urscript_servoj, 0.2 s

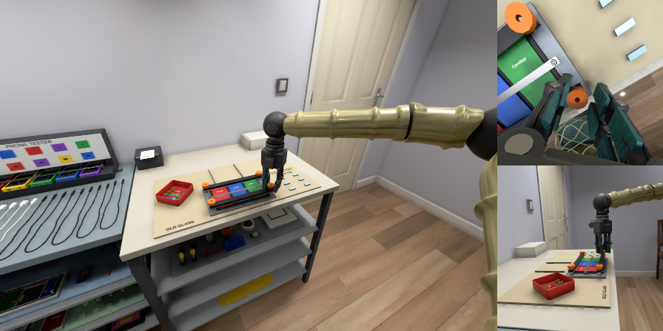R joints 121 39 66 105 -68 -81 -90, 711 -123 65, 0 0 -100, -50 -87 0, 32. Torso joints 401. Camera 141 -5 475, 87 -4 -50, -5 -100 0
servoj([2.1127, 0.6724, 1.1585, 1.8389, -1.1785, -1.4158, -1.5754])
rq_move(181)
set_torso([0.401])

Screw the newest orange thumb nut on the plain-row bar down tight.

servoj([2.1059, 0.6714, 1.1540, 1.8019, -1.1818, -1.4231, -1.6080])
rq_move(182)
